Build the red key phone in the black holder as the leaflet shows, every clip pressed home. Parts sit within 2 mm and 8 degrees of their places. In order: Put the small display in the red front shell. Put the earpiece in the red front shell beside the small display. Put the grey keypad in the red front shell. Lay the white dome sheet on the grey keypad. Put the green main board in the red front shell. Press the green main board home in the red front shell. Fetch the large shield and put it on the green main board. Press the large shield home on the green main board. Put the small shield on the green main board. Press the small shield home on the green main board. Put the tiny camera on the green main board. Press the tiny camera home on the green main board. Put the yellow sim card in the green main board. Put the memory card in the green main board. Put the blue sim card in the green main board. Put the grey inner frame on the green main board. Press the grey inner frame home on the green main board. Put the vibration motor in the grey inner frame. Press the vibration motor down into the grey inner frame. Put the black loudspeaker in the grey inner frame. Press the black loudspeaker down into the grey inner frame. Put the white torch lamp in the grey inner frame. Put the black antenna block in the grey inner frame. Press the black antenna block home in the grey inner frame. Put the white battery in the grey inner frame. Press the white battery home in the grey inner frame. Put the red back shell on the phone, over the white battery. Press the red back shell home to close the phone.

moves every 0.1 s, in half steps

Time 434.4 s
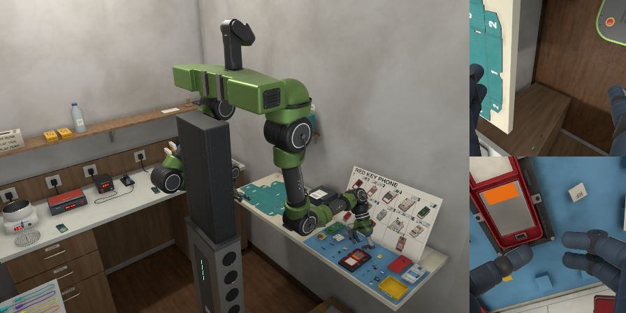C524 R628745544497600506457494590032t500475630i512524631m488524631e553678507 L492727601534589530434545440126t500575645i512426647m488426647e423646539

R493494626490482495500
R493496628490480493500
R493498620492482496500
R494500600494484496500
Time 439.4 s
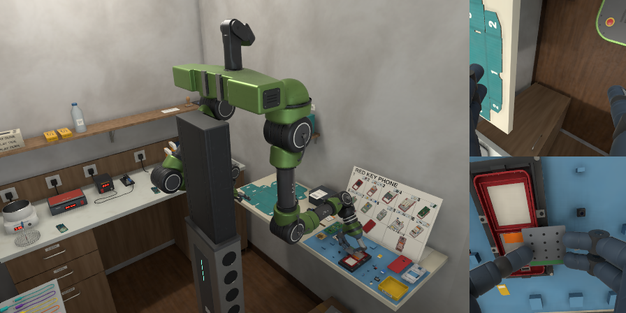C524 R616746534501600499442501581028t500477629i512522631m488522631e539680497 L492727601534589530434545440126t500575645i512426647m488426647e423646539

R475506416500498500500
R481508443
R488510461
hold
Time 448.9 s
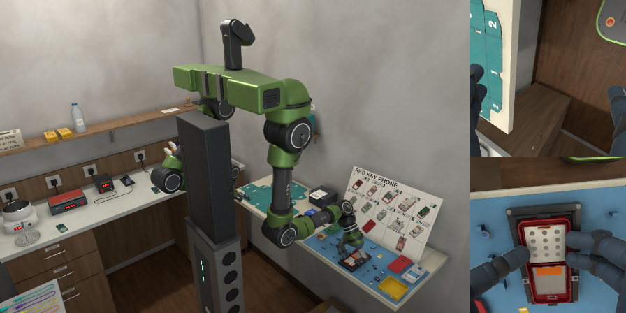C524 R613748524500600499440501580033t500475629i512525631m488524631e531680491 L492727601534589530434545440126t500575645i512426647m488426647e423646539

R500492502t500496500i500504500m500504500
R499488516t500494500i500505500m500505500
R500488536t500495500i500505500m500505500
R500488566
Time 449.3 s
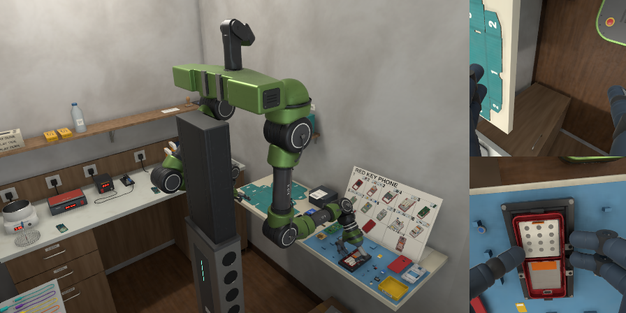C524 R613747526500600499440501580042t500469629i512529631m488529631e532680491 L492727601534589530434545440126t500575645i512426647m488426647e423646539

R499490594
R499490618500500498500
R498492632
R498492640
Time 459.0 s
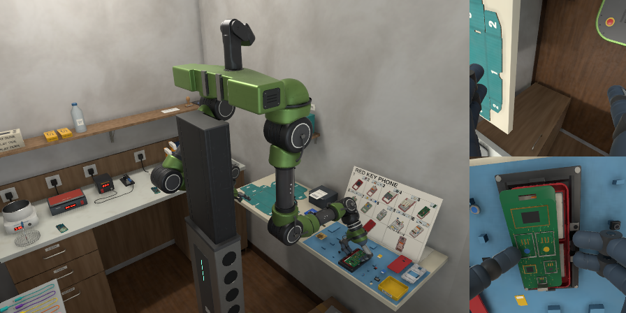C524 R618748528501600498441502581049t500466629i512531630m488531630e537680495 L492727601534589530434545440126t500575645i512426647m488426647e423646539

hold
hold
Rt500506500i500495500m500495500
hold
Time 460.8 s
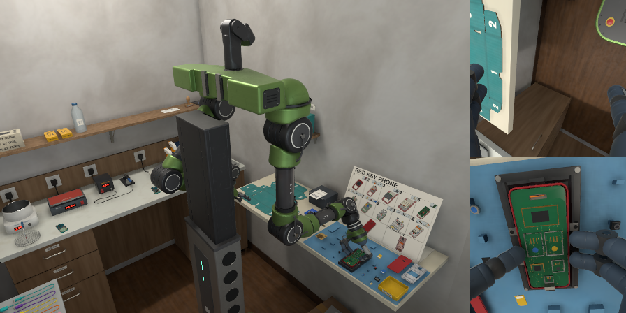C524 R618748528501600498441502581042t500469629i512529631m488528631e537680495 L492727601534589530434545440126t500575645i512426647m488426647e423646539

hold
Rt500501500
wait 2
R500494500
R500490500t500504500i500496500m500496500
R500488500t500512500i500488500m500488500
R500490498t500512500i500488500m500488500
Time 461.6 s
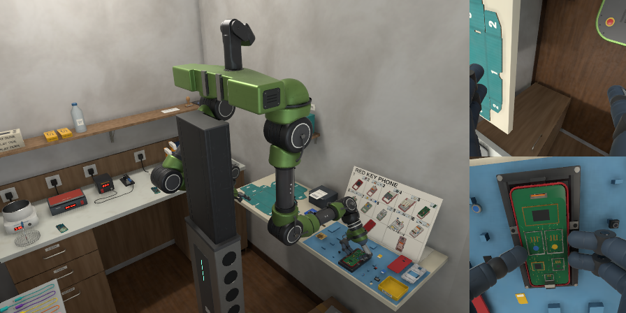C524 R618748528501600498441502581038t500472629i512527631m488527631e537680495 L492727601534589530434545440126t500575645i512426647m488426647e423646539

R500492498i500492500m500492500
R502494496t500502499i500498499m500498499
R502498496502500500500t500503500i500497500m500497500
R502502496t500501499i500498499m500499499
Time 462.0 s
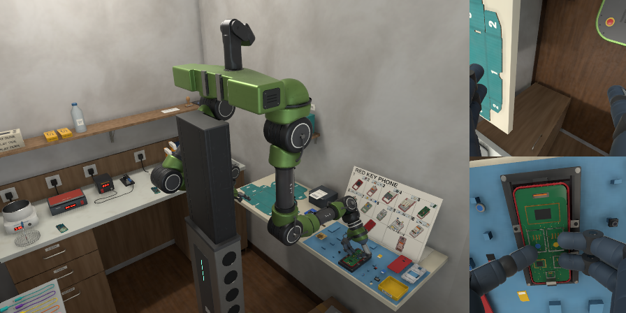C524 R619746528501600499441502581018t500482629i512518631m488517630e537680495 L492727601534589530434545440126t500575645i512426647m488426647e423646539

R502504496t500503499i500497499m500497499
Rt500501500i500499500m500499500
R500504498t500502500i500498500m500498500
R500504500t500500501i500500501m500500501
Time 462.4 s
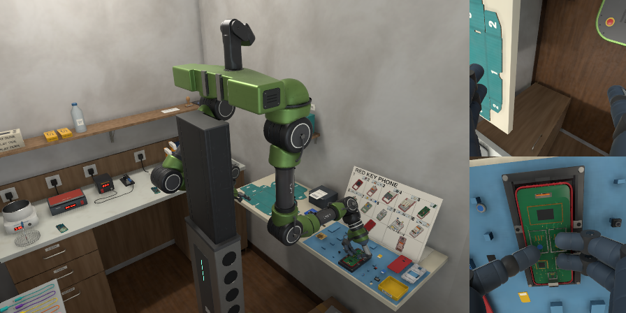C524 R619747527501600499441501581014t500484628i512515630m488515630e537680495 L492727601534589530434545440126t500575645i512426647m488426647e423646539

R500506500t500502499i500498499m500498499
R500510500t500501500i500499500m500499500
R500514500t500503499i500498499m500498499
R500516500t500500501i500499500m500500501
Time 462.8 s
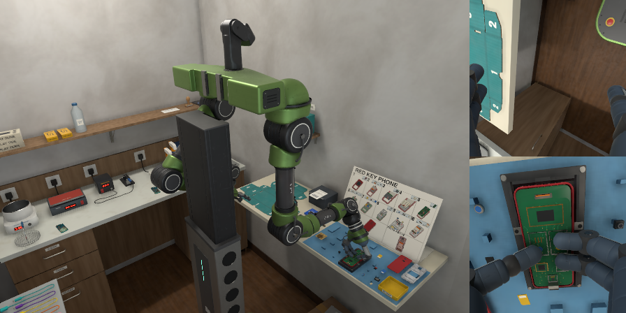C524 R619748527501600499441501581011t500486628i512514630m488514630e537680495 L492727601534589530434545440126t500575645i512426647m488426647e423646539

R500518500t500499501i500500501
R498520500
R498526500t500498502
R498528498i500501501m500501502
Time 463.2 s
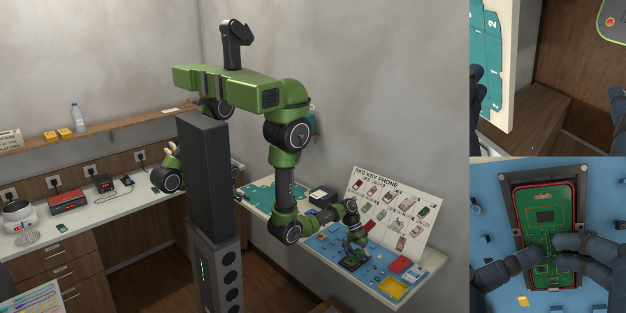C524 R619749527502600499441501581010t500486628i512513630m488513629e537680495 L492727601534589530434545440126t500575645i512426647m488426647e423646539

R500530498t500497503
R500532498m500502503
Rt500497504i500502502
Rt500498502i500501501m500501502
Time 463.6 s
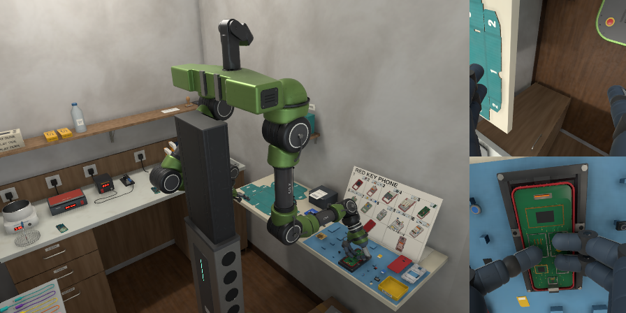C524 R619749527502600500441501581010t500486627i512513629m488513628e538680495 L491727601534589530434546440126t500575645i512426647m488426647e423646539

Rt500501500i500499500m500500501
hold
Rt500501501
hold
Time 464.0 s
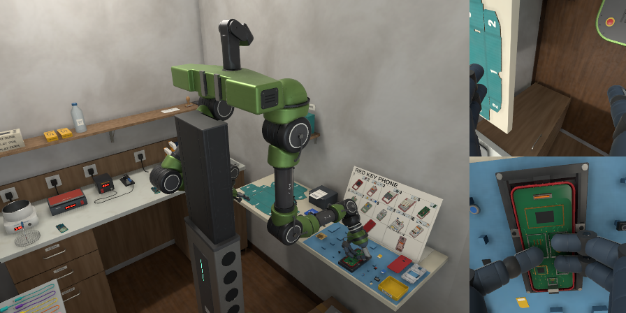C524 R619750528502600500441501581008t500487626i512512627m488513627e538680495 L491727601534589530434546440126t500575645i512426647m488426647e423646539

R498526498i500500502
R498516498t500498502i500502502m500501503
R498502498t500495504i500504503m500504504
R498492498t500494504i500506503m500505504
R498482498t500491504i500509503m500508504
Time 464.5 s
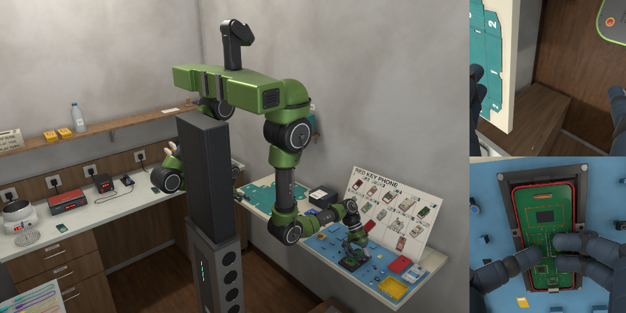C524 R619749527501600500441501581012t500485627i512515629m488514629e537680495 L492727601534589530434545440126t500575645i512426647m488426647e423646539

R498480498t500481503i500519502m500519503
R498482500t500479501m500518501
R498486500t500486500i500510500m500511500
R500488500t500497500m500503500
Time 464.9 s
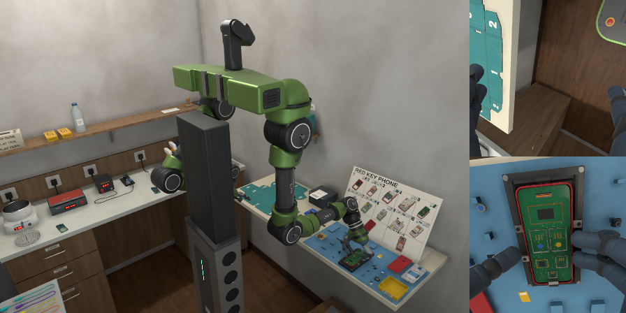C524 R619747527501600499441501581049t500465630i512530631m488531631e537680495 L492726601534589530434545440126t500575645i512426647m488426647e423646539

R500492500t500503500m500499500
R500492500
R500494500
R500494500
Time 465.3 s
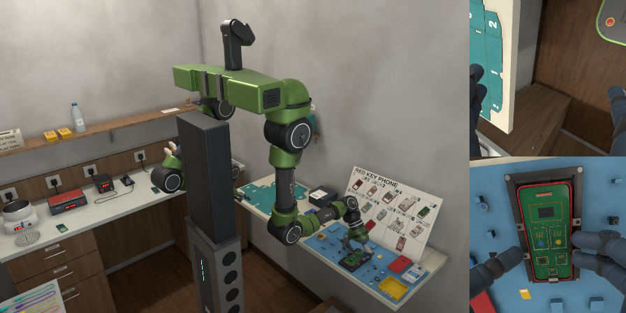C524 R619745527501600499441501581045t500468630i512530631m488530631e537680495 L492726601534589530434545440126t500575645i512426647m488426647e423646539

R500494500
R500494500502500502500
hold
R500496500
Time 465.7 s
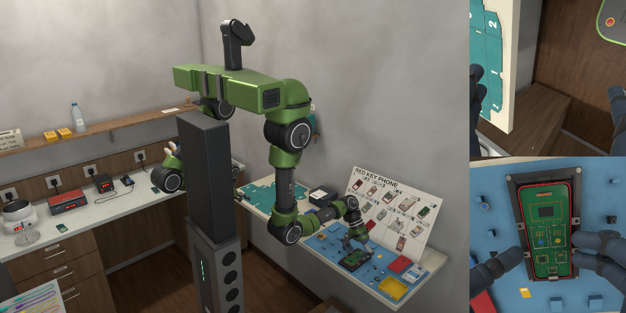C524 R619745527500600500441500581045t500469630i512530631m488530631e537680495 L492726601534589530434545440126t500575645i512426647m488426647e423646539

hold
hold
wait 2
B501504500
B502510500
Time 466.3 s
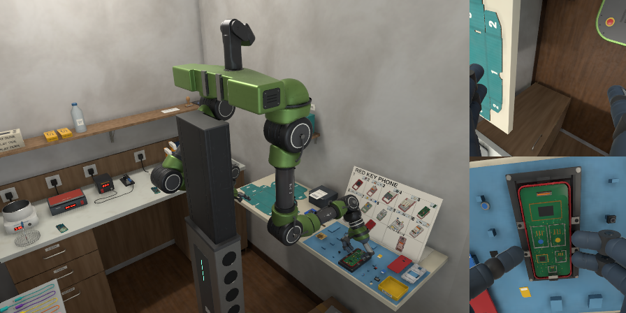C524 R619744527500600500441500581045t500469630i512530631m488530631e537680495 L492726601534589530434545440126t500575645i512426647m488426647e423646540

B503519500
B505526500
B506534500
B508541500
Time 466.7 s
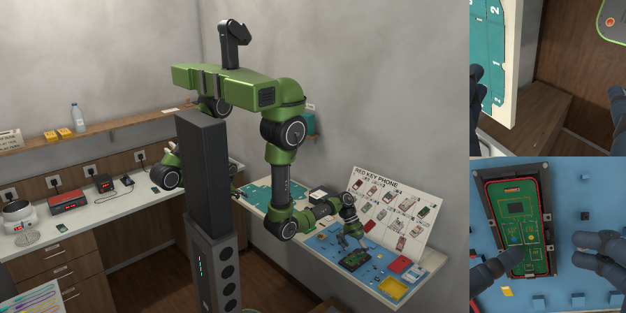C524 R615744536500600500441500581045t500469630i512530631m488530631e533680504 L488726610534589531434545440126t500575645i512426647m488426647e420646548

B509548500
B510553500
B510558500
B511563500
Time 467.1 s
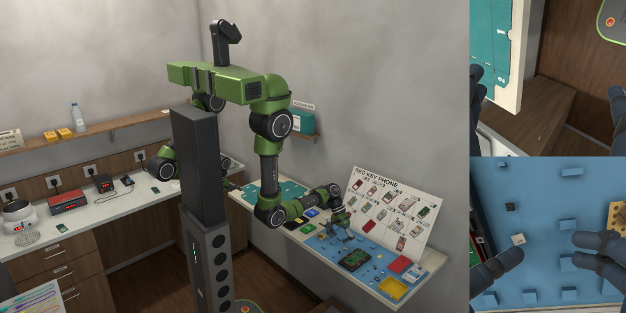C524 R607745556500600500441500581045t500469630i512530631m488530631e524680524 L480726630534589531434545440126t500575645i512426647m488426647e410646568

B512567500
B513569500
B513571500
B513573500
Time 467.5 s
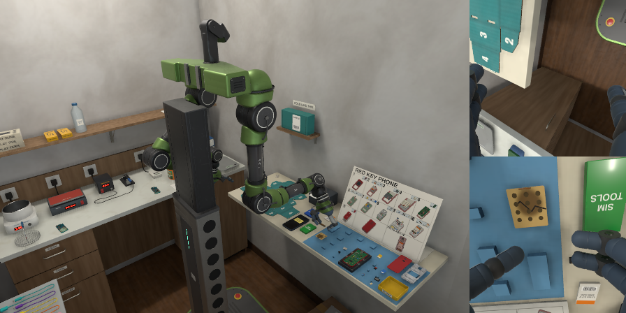C524 R595744582500600500441500581045t500469630i512530631m488530631e513680550 L468727656534589530434545440126t500575645i512426647m488426647e399646594

B513574501
B514573501
B514571500
B513568500
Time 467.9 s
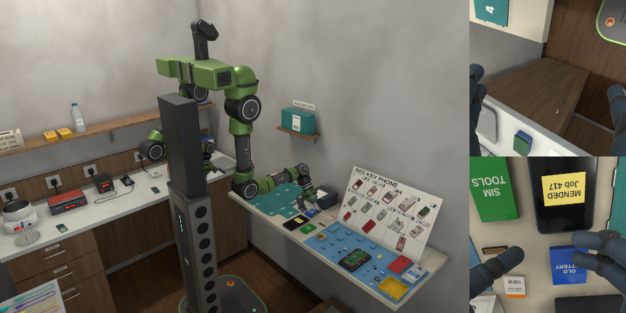C524 R583744611500600500441500581045t500469630i512530631m488530631e501680578 L455727684534589530434545440126t500575645i512426647m488426647e387646622

B512565500
B511562500
B510557500
B509552500
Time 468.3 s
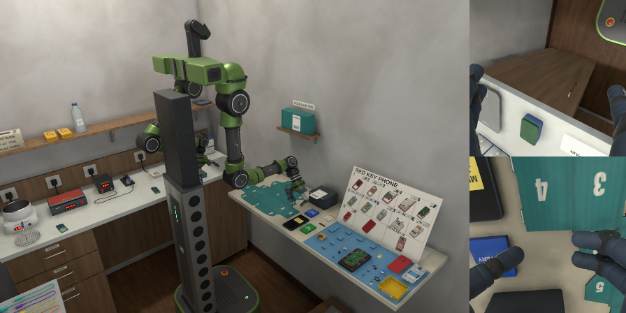C524 R572744635500600500441500581045t500469630i512530631m488530631e490680602 L445727708534589530434545440126t500575645i512426647m488426647e376646646

B508545500
B507539500
B506532500
B505524500
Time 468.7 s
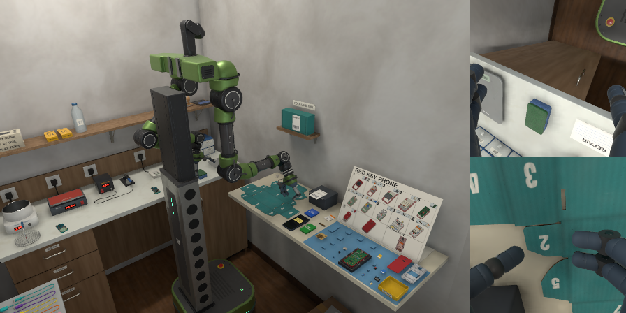C524 R566744649500600500441500581045t500469630i512530631m488530631e483680617 L438727723534589530434545440126t500575645i512426647m488426647e369646662

B503516500
B501508500
hold
hold
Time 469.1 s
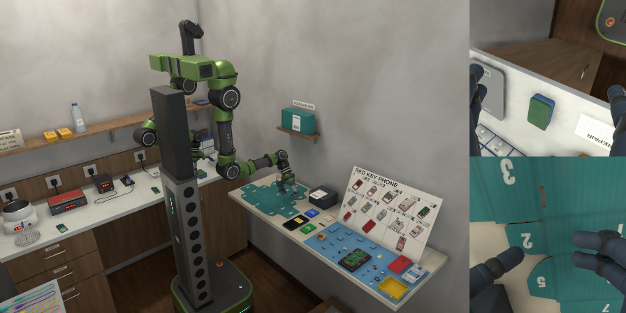C524 R563744654500600500441500581045t500469630i512530631m488530631e481680621 L436727728534589530434545440126t500575645i512426647m488426647e367646666

hold
hold
hold
hold
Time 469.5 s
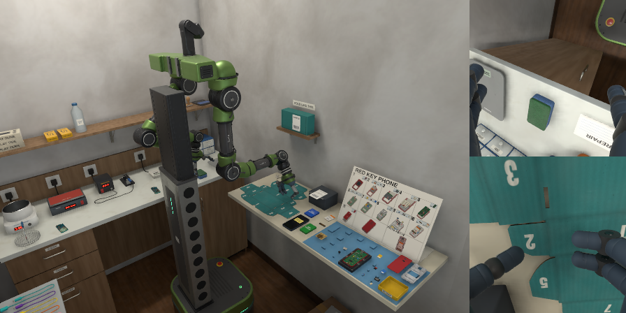C524 R564744653500600500441500581045t500469630i512530631m488530631e481680621 L436726727534589531434545440126t500575645i512426647m488426647e367646665

hold
hold
hold
R497500516500496500500
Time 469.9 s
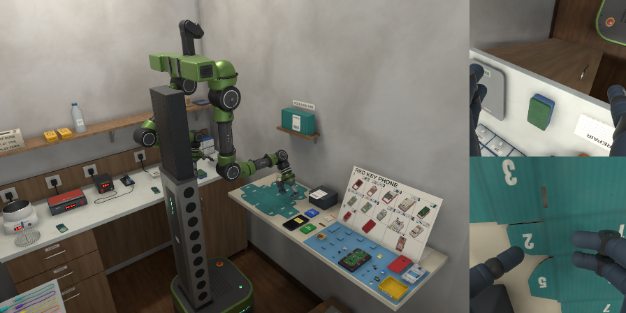C524 R563744654500600500441500581045t500469630i512530631m488530631e481680621 L436727727534589530434545440126t500575645i512426647m488426647e367646665

R494500540500494500500t500504500i500496500m500495500
R490498574500488500500t500512500i500488500m500488500
R486498603500482500500t500512500i500488500m500488500
R483498625500478500500t500502499i500498499m500498499
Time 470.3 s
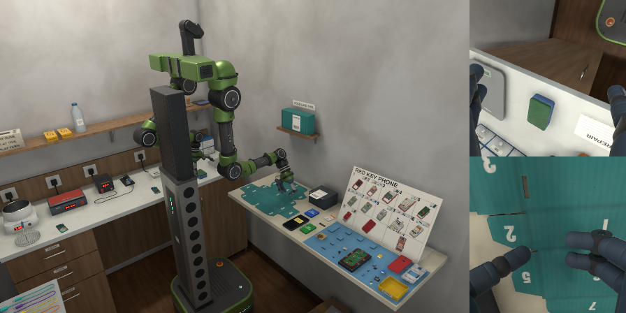C524 R562744662500600500437500578027t500477630i512522631m488522631e484680623 L436727727534589530434545440126t500575645i512426647m488426647e367646665

R482498639500476500500t500502500i500498500m500497500
R482498645500474500500t500502499m500499499
R479498647500474500500t500506498i500496499m500496499
R479500649500474498500t500501500i500499500m500499500
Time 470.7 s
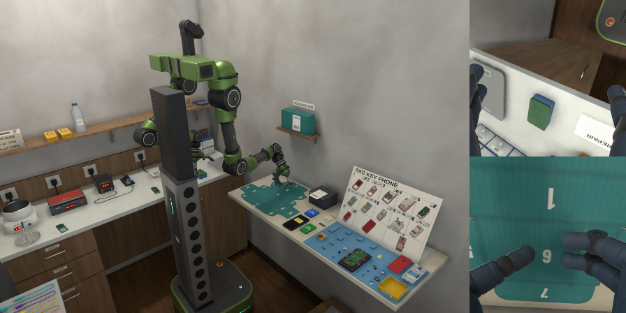C524 R560744681500600499429501570024t500479629i512521631m488520630e491679631 L436727727534589530434545440126t500575645i512426647m488426647e367646665

R477500649500474498500t500501500i500498500m500498500
R477500649500474500500t500500501
R479500649502474500500t500501500i500499500
R480502645502474500500t500503499i500498499m500498499
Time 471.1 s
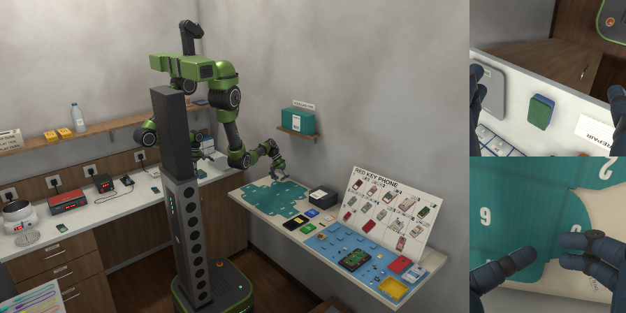C524 R556745706501600499419502558020t500481629i512519630m488518630e497676644 L436727728534589530434545440126t500575645i512426647m488426647e367646665

R480504635502476500500t500500501i500499500m500500501
R483504613502480500500
R487504589500484500500m500501501
R490506562500488500500t500499500
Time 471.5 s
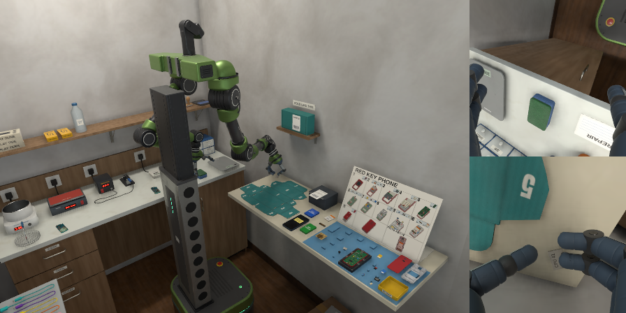C524 R554745725501600499413502549019t500481630i512518630m488518631e501671658 L436727728534589530434545440126t500575645i512426647m488426647e367646665

R494506540
R495504522
R497502510502498500500
hold
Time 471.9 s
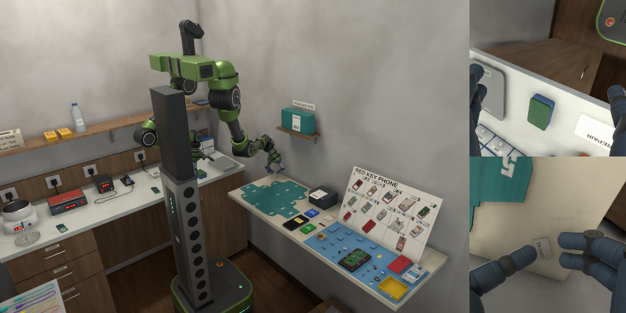C524 R553746730501600499411502546020t500481629i512518630m488518631e502669663 L436727728534589530434545440126t500575645i512426647m488426647e367646665

hold
hold
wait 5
R512504505500498500500
R523512513500494500500
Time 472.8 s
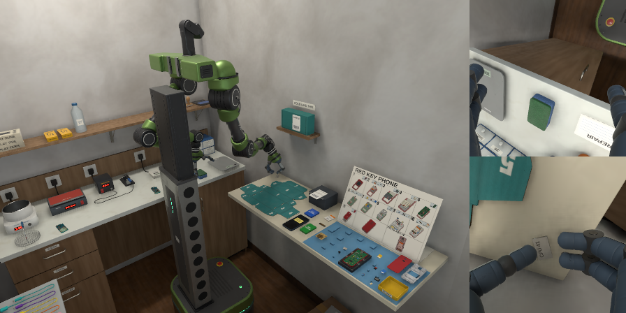C524 R553747730501600499411501546020t500481629i512518630m488518631e502669663 L436727728534589530434545440126t500575645i512426647m488426647e367646665

R523522513
R516530509
R506534504
R502534500
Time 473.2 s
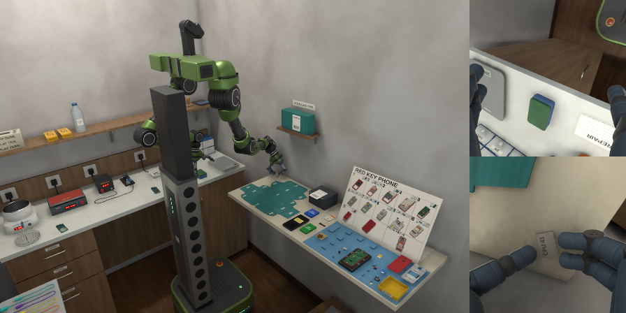C524 R556751732501600499410501543020t500481629i512518630m488518631e504666667 L436727728534589530434545440126t500575645i512426647m488426647e367646665

R500526498
R498518498
hold
hold
